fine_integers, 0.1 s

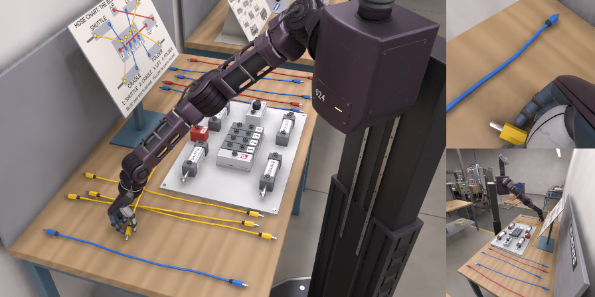R 545 -257 877, -12 40 -91, 77 -54 -34, 13, tips 12 21 105, 13 56 105, 5 37 63, -8 34 56, -18 33 50. Base. Camera 668 588 1839, -35 -69 -64, -89 45 -1
54542,-25694,87667,-24359,-12048,-1019,1332,1224,2074,10466,1274,5645,10468,539,3688,6278,-840,3375,5597,-1825,3273,5045,0,0,0

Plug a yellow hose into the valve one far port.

54402,-25700,87488,-24355,-12045,-976,606,1225,2724,10465,1244,5345,10583,535,3683,6302,-843,3376,5605,-1809,3275,5049,-14,-15,-2
